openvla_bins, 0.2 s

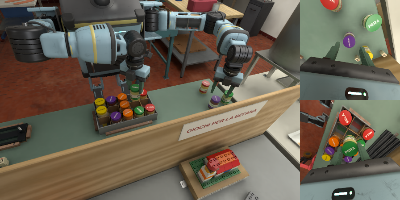R -65 -49 709, -6 70 71, 91 33 -25, 44. L 340 -36 789, -6 70 71, 91 33 -25, 61. Base. Camera 631, 6 -70 -72

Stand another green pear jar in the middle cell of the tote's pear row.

129 131 134 128 128 128 81 130 132 132 128 128 128 141 128 128 128
